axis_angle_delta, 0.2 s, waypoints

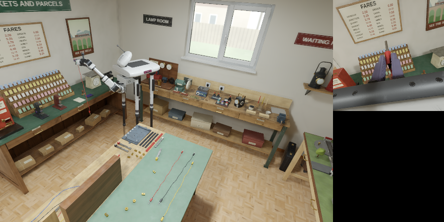R 696 -164 770, 18 -98 -8, -98 -18 0, 14. Base. Camera 1473 1968 1431, -63 -58 -52, -70 71 6

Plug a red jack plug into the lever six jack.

position: 0.0 -0.1 0.0; gripper: 0.0
base: 0.4 -0.2 0.4
